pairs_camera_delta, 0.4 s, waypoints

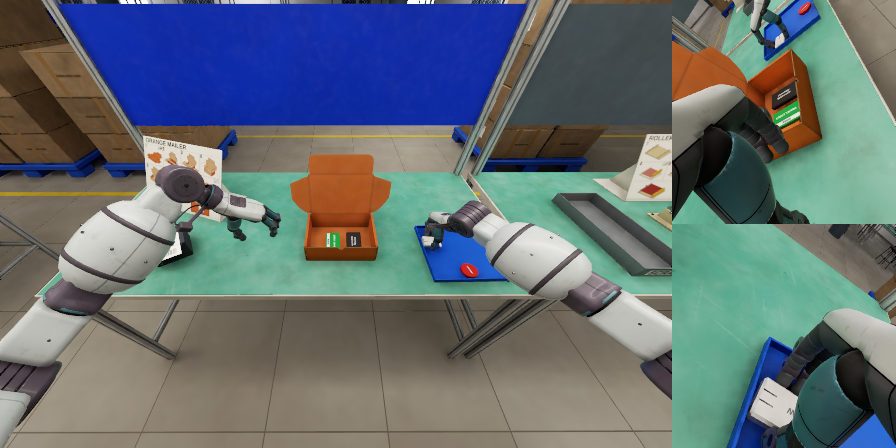R 374 60 880, 2 71 71, 8 -71 70, 45, tips 21 22 154, 30 87 155, 6 87 154. L -247 30 702, -4 57 82, -96 19 -18, 70, tips 21 -13 153, 30 -104 155, 6 -103 154. Base. Head 0 45. Camera 689, 0 -71 -71

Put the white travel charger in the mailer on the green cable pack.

R: position x=-6 y=-26 z=-30 rotation rx=+0.1 ry=-0.3 rz=-0.5 grip=-17 thumb thumb_x=+1 thumb_y=+11 thumb_z=-2 index index_x=+0 index_y=-6 index_z=-1 middle middle_x=+0 middle_y=-4 middle_z=-1 | L: position x=+1 y=+0 z=+0 rotation rx=+0.1 ry=+0.5 rz=+0.1 grip=+1 thumb thumb_x=+0 thumb_y=+0 thumb_z=+0 index index_x=+0 index_y=+0 index_z=+0 middle middle_x=+1 middle_y=+0 middle_z=+1 | base forward=+1 left=+0 turn_left=+0.0
